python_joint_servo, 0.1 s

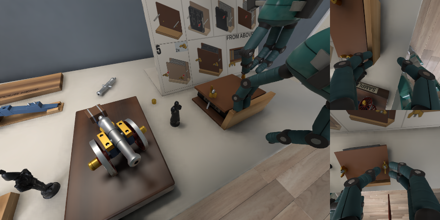R joints 72 34 -50 79 70 -101 103, 520 -116 93, 0 0 -100, 63 -78 0, 17, tips 0 -18 145, 12 17 146, -12 16 146. L joints 110 7 -99 86 -87 73 -38, 365 -107 63, 18 16 -97, -72 -65 -25, 55, tips 0 37 146, 12 -36 147, -12 -36 146. Torso joints 487. Base. Head 15 45. Camera 185 21 226, 68 18 -71, 26 -97 0
right.servo_j([1.260, 0.601, -0.879, 1.379, 1.223, -1.754, 1.803])
right.gripper.move(0.017)
right.move_thumb(0.000, -0.018, 0.145)
right.move_index(0.012, 0.017, 0.146)
right.move_middle(-0.012, 0.016, 0.146)
left.servo_j([1.921, 0.124, -1.735, 1.504, -1.527, 1.280, -0.657])
left.gripper.move(0.055)
left.move_thumb(0.000, 0.037, 0.146)
left.move_index(0.012, -0.036, 0.147)
left.move_middle(-0.012, -0.036, 0.146)
torso.move(0.487)
base.move(0.000, 0.000, 0.000)
head.move(0.263, 0.787)

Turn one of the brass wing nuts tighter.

right.servo_j([1.289, 0.621, -0.928, 1.384, 1.262, -1.724, 1.443])
right.gripper.move(0.018)
right.move_thumb(0.000, -0.019, 0.145)
left.servo_j([1.894, 0.134, -1.740, 1.500, -1.529, 1.251, -0.679])
left.gripper.move(0.052)
left.move_thumb(0.000, 0.036, 0.146)
left.move_index(0.012, -0.031, 0.147)
left.move_middle(-0.012, -0.035, 0.148)
torso.move(0.486)
head.move(0.265, 0.785)
